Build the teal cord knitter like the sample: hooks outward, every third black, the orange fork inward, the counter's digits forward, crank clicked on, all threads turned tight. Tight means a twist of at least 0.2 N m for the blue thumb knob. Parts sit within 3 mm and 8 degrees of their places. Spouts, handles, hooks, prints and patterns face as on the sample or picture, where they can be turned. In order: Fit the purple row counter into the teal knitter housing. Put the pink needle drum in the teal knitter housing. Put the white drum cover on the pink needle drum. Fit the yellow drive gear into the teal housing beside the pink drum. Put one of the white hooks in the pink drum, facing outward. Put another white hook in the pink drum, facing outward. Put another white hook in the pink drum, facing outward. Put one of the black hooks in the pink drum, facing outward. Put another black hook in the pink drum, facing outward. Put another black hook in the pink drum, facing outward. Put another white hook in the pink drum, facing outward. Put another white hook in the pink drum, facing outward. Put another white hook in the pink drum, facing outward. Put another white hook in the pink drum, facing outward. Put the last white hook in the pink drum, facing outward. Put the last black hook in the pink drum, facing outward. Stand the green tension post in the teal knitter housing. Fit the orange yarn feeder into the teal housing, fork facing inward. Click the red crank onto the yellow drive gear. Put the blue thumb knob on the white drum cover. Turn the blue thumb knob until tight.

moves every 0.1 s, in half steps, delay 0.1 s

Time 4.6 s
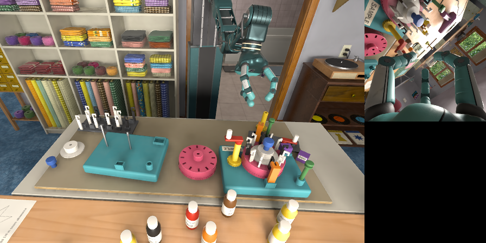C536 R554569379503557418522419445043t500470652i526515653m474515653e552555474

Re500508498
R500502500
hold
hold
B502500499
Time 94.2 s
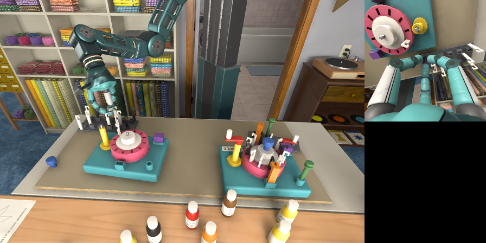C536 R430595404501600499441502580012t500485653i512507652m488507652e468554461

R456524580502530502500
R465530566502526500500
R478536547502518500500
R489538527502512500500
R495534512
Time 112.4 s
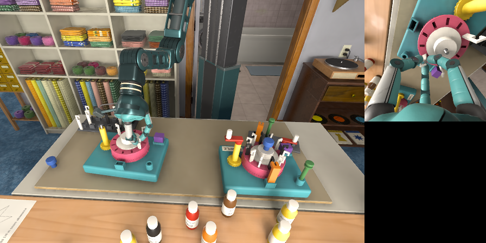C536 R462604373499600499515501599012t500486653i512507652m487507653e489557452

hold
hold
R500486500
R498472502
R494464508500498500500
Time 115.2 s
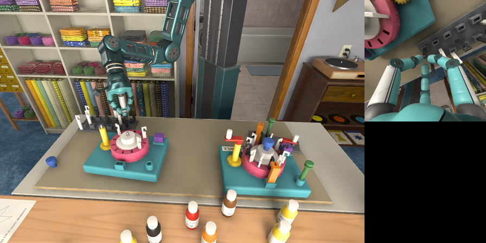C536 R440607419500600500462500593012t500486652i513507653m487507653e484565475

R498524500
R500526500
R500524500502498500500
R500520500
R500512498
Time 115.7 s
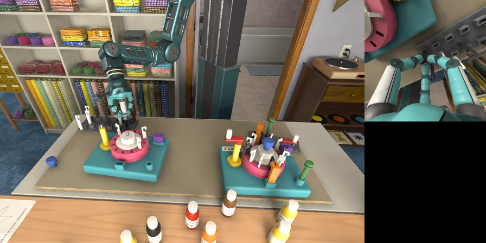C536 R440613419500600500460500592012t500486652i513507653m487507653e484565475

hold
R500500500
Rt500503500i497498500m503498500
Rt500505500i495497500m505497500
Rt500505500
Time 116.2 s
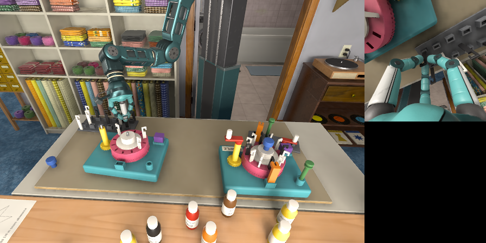C536 R440614418500600501460499592010t500487653i512507653m488507653e484565475

Rt500505500i495497500m505497500
Rt500501499i499499499m502499499
Rt500503498i495497497m506497497
hold
Rm505497497
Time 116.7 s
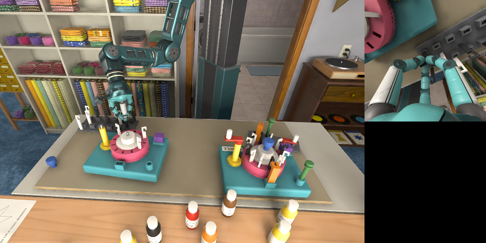C536 R440614419500600501460499592003t500490652i508505653m491505653e484565475

hold
hold
R500484500t500506497i492495495m508495495
R500468500t500509495i489494493m511494493
R500448498
R500436496t500508496
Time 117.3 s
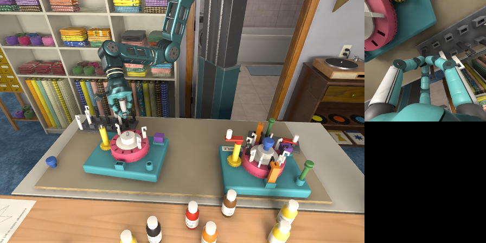C536 R440610419500600501460499592001t500491652i508504652m492505652e484565475

R505430484
R512432467502502500500
R523436443
R534444428502504500500
R542454418502504500500
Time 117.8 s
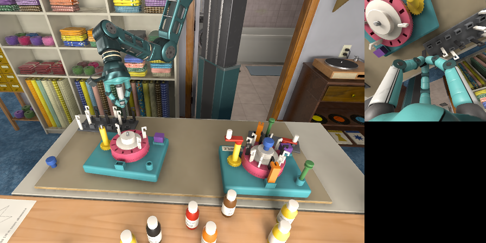C536 R443592410500600501461499592001t500491652i508504652m492504652e480562469

R548464414
R556474415500502500500
R560480419498504500500
R560490429
R553500441496502500500
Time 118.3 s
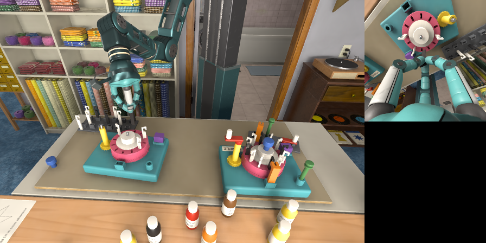C536 R457585388499600502464498593001t500491652i508504652m492504652e482557455

R542514456
R529526471
R515538487498502498500
R502544498
R498540502498500500500
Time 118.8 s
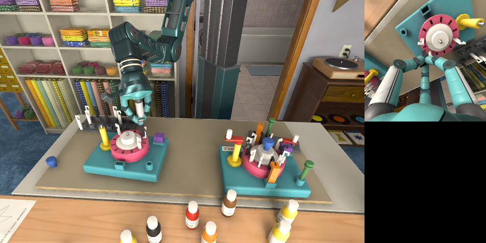C536 R465591379500600501465499594001t500491652i508504652m492504652e486556451

R498526500
R500514500
hold
hold
hold
R500500500502500500500
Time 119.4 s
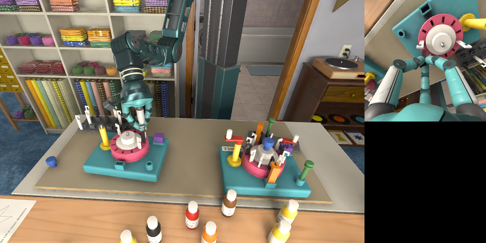C536 R465596380500600500465500594001t500491652i508504652m492504652e487557453

R500502500
R500506500502502500500
R500512500
R500514500
R500512500i491493494m510493493
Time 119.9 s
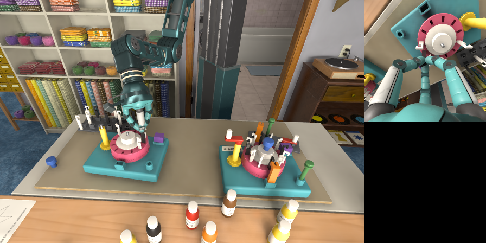C536 R465597380500600501466499594001t500491652i508504652m492504652e487557453

R500508502
Ri491493494m510493493
R500500500i491493494m510493494
Ri491493494m510493494
Ri491493494m510493494
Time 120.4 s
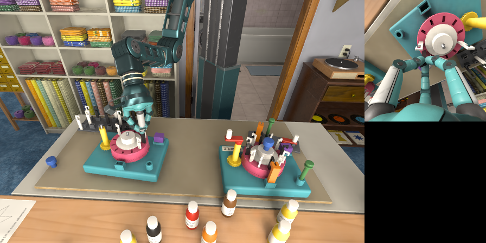C536 R465599380500600501466499594001t500491652i508504652m492505652e487557453

R500502500i491493494m510493493
R500512500i491493494m510493493
R500520500i491493494m510493493
R500524500i491493494m510493494
R500520500t500505497i494495496m507495496
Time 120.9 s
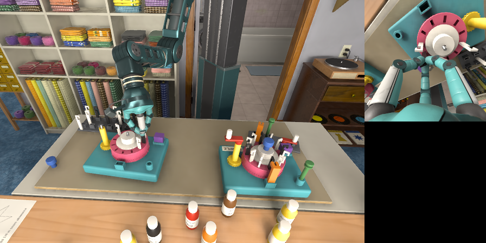C536 R465602380500600501466499594001t500491652i508504652m492505652e487558454

Rt500501499i499499499m502499499
R500502500t500499500i501500500m499500500
Rt500499500i501501500m499501500
Rt500498500i502501500m498501500
Rt500497500i502501500
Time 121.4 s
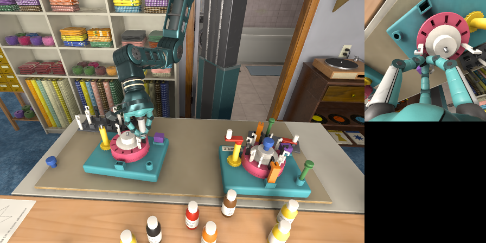C536 R465604380500600501466499594005t500489652i509505652m490506652e487558454

Ri502501500m498501500
Rt500498500i502501500m498501500
Ri502501500m498501500
Rt500499500
hold
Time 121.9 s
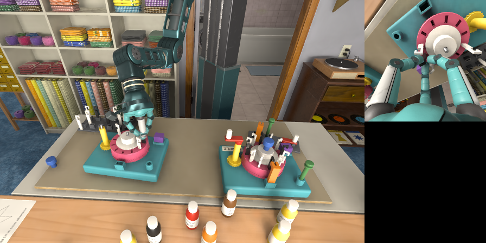C536 R465604380500600501466499594011t500486652i512507652m488507652e487558454

hold
hold
R500498500
R500484500
R498470502
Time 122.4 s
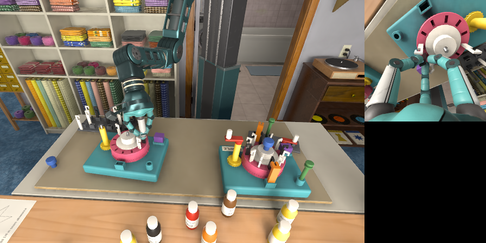C536 R465603380500600501466499594012t500486652i512507652m488507652e487558454

R492462510500504500500
R483464523500510500500
R470472547500518500500
R457482566502526500500
R452492586502534500500
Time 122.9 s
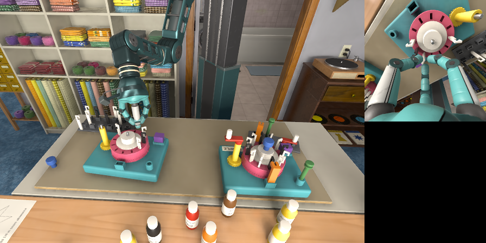C536 R461595386500600501475499597012t500486652i512507652m488507652e487559456

R451496596500538500500
R457502604500540500500
R463506606502540500500
R473510607502540500500
R479514607500542502500
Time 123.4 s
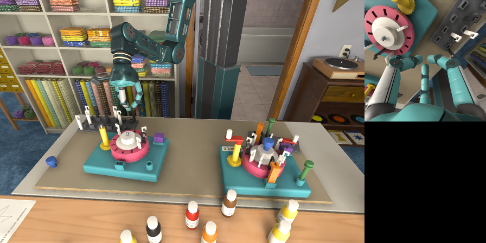C536 R449595412500600501509499600012t500486652i512507652m488507652e489565472

R487520599500540502500
R493528590500534500500
R499536564500524500500
R502542538500516502500
R501538516
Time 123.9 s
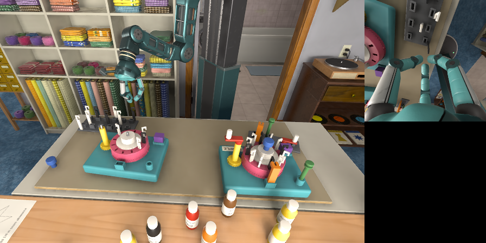C536 R447602434500600499538500592012t500486652i512507652m488507652e500569488

R500528504502502500500
R498516500
R500506500
hold
hold
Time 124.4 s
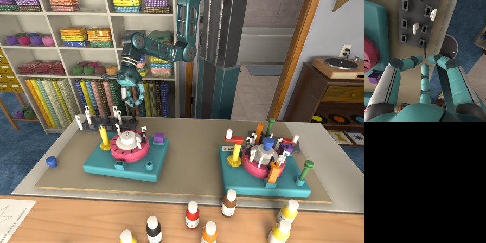C536 R447607435500600500540500592012t500486652i512507652m488507652e504569491

R500508500
R500518500500498500500
R500526500
R500528500
R498524500
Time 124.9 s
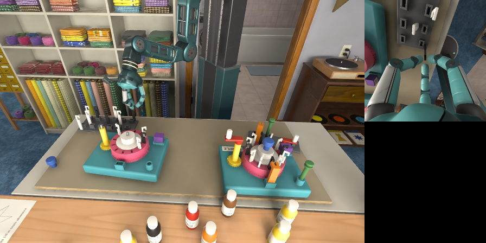C536 R447611435500600500539500592012t500486652i512507652m488507652e504569491

R500518500
R500510500
hold
hold
Rt500502500i498499500m502499500
Rt500504500i496498500m504498500
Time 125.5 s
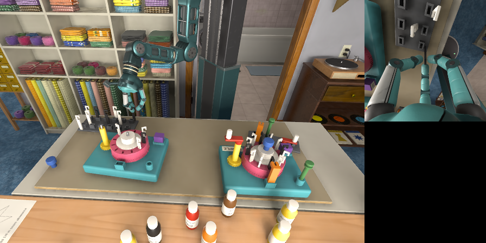C536 R447614435500600500539500592012t500486652i512507652m488507652e505569492

hold
Rt500504500i496498500m504497500
Rt500504500i496497500m504497500
Rt500499500i500500499m505497500
Rt500502499i496498498m504498498
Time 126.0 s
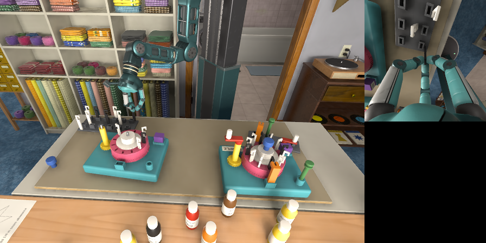C536 R447614435500600500539500592003t500490653i509505653m492505653e505569492

Rt500503498i495497497m504498497
hold
hold
R500484500t500505497i494496496m505497496
R500466500t500506497i493495496m506496496
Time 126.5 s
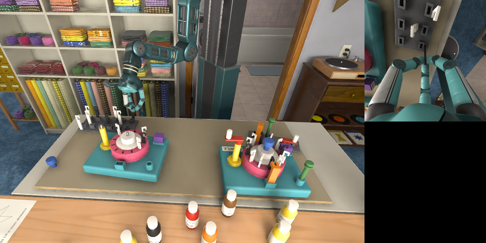C536 R447614436500600500539500592002t500490652i508505652m493504652e505569492

R500448498500498500500i493495496
R500440492500492500500i493495496
R501442472504474498500i493495496
R502450452506456496500i493495496
R506460428506434496500i492495495m507496496
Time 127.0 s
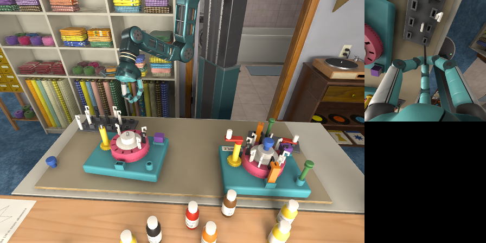C536 R447600432500600502528498596001t500491652i508505652m493504652e500569488

R508468412506418498500i493495496m506496497
R515472405502410498500i493495495m507496496
R521474405500410498500t500506497i492494495m508495495
R524480413496416496500t500507496i491493494m509495494
R526486423494424496500t500508496i490493494m509494494
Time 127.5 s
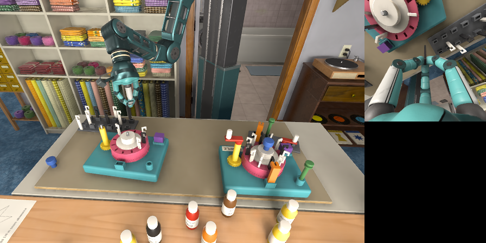C536 R451592409498600505455495589001t500490652i508505652m493504652e484563469

R523498441492440498500i490493494
R518510459492458498500i490493494m508495495
R509518478496478498500t500506497i492494495m507496496
R502520494t500505498i494495496m505497497
R498514500i494495496
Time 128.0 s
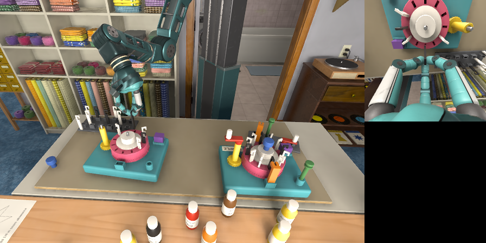C536 R455594397500600500423500564001t500491652i508505652m493504652e480558458

Ri494495496m505496497
Ri494494496
Ri494494496
Ri494494496
Ri494494496
R500502502500498500500i494494496
Ri494494496m505496497
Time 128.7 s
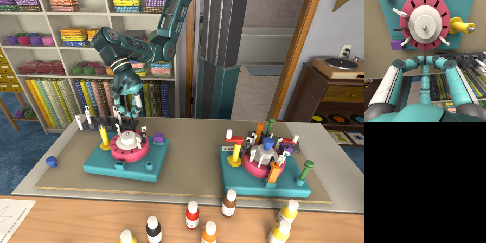C536 R455595397500600500423500564001t500490652i508505652m493504652e480558459

R500506502500496500500i494494496m505496497
R500508500i494494496m505496497
R500512500502498500500i494494496m505496497
R500514500i494494496m505496497
R500514500t500506497i494494496m505496497
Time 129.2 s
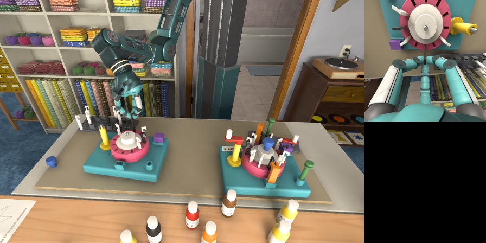C536 R455597398500600501422499562001t500490652i508505652m493504652e480558459

Ri494494496m505496497
Ri494494496m505496497
Ri494494496m505496497
Ri494494496m505496497
R500502500i494494496m505496497
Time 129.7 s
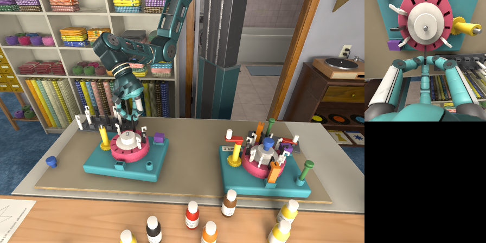C536 R455599398500600501422499562001t500491652i508505652m493504652e480558459

R500512500i494494496m505496497
R500520500i494494496m505496497
R500524500i494494496m505496497
R500522500t500504498i496495498m504497498
R500514500t500502499i498498499m501499499
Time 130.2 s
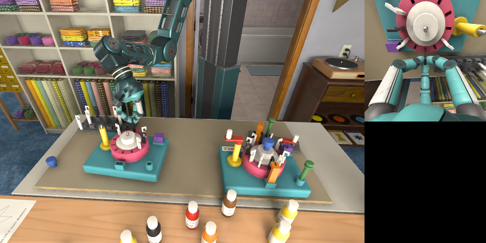C536 R455602397500600501422499562001t500491652i508505652m493504652e481558459

Rt500499500i501500500m499500500
Rt500498500m499501500
Rt500498500i502501500m498501500
Rt500498500i502501500m498501500
Rt500498500i503501500m498501500
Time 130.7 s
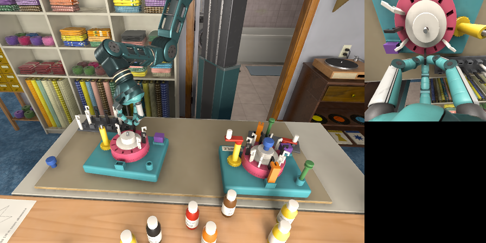C536 R455604397500600501422499562005t500488652i509505652m491505652e481559460

Rt500498500m497502500
hold
Rt500499500i501501500
R500500500
hold
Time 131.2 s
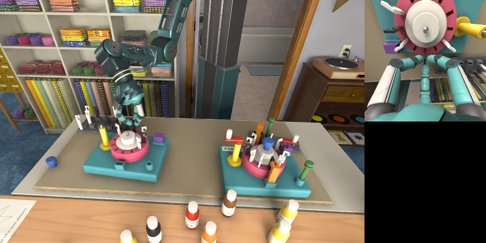C536 R455604397500600501422499562011t500486652i512507652m488507652e481559460

hold
hold
hold
R500486500
R498472500
R492464504m499500500
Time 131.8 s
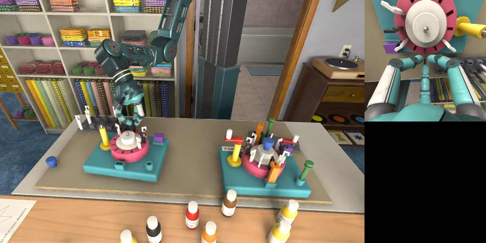C536 R455603397500600501422499562012t500486652i513507652m488507652e481559459

R481464511500504500500
R463468520500508498500
R444474531500512498500
R428484542500514500500
R419492552500518500500
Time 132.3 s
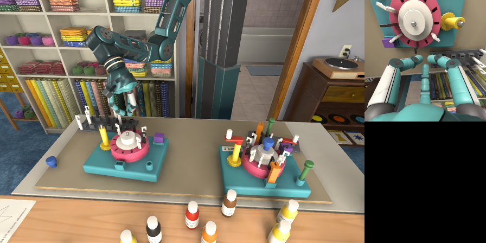C536 R448595401500600501425500566012t500486652i513507652m487507652e476557460

R419498560500518500500
R421504564500518500500
R426514568500518502500
R430520569500518502500
R441528565500516500500
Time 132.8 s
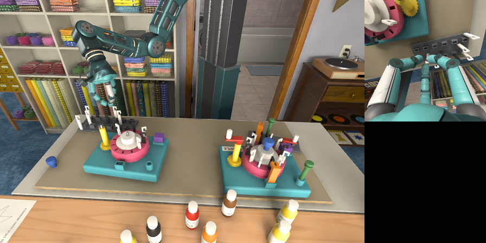C536 R427595417501600500437500577012t500486652i513507652m487507652e468556467

R449532558500514500500
R466540540500510500500
R483540523500506502500
R494534510
R498524504
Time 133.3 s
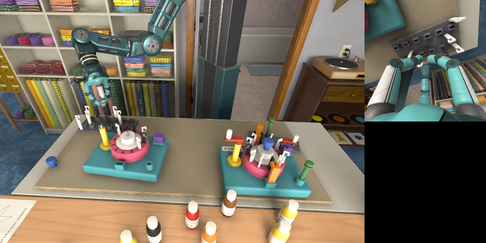C536 R416604430501600499445501584012t500486652i513507652m487507652e465556473

R500512500
hold
hold
R500510500
R500518498
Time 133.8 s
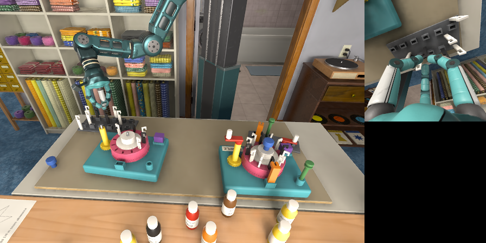C536 R416607430500600499446500584012t500486652i513507652m487507652e466557473

R500524498
R500526498
R500524500
R500520500
hold
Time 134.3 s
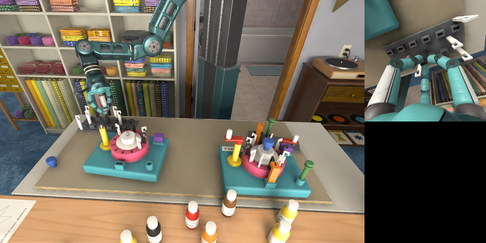C536 R416613430500600500446500584012t500486652i513507652m487507652e466557473

R500504502
hold
Rt500504500i496498500m504498500
hold
Rt500504500i496498500
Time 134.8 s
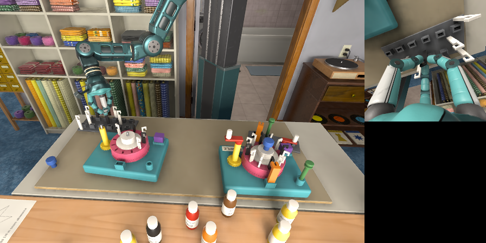C536 R416614430500600500446500584009t500488652i511506652m489507652e466557473

Rt500504500i496497500m504498500
Rt500504500i496497500m504498500
Rt500501500i498499499m501499499
Rt500502498i495497497m504498497
hold
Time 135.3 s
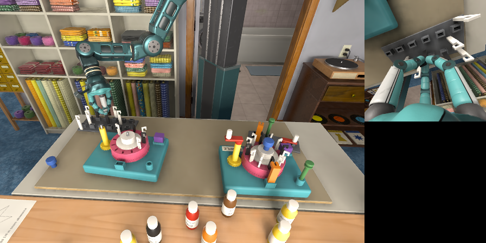C536 R416614430500600500446500584003t500490653i509505653m491505653e466557473

Rt500503498i496498497
hold
hold
R500484500t500505497i493496496m507496496
R500466498t500508496i490494494m510494494
